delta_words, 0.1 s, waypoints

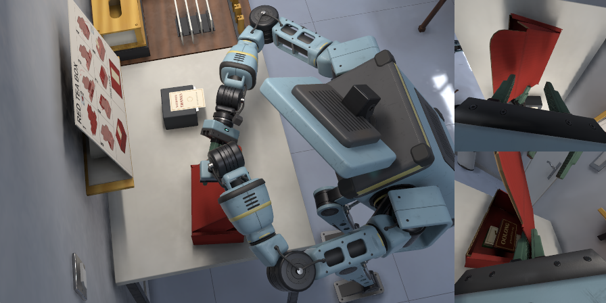R -114 1534 860, -26 34 -90, -66 -74 -8, 6. L -90 1439 753, -15 96 22, -99 -14 -6, 60. Base. Camera 2468, -4 86 51, 100 5 0

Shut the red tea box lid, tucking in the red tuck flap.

R down 2 away 1 tipaway 0 close 6 L right 12 down 10 away 43 tipnear 12 ccw 6 tipright 9 B499500500
